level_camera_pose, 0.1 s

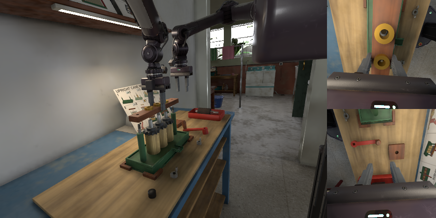R 93 133 874, 0 100 0, -85 0 52, 40. L -38 161 639, 0 100 0, 85 0 -53, 43. Base. Camera 376, -2 26 97, 100 8 0
R523533468500600500415500552040 L491540410500600500585500447043 B500500500

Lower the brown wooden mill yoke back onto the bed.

L491541410500600500585500447033
